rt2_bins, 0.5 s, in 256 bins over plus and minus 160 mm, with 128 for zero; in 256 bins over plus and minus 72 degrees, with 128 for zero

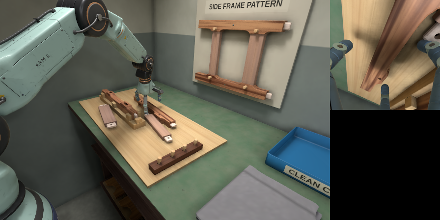R 618 240 52, 24 20 -95, -92 35 -16, 120, tips 0 -68 146, 59 34 146, -59 34 147. Base. Camera 24 -461 467, 64 62 -45, 69 -72 -1

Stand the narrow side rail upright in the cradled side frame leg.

0 117 106 128 128 128 128 37 128 128 128 128 128 128 128 128 128 128 128 128
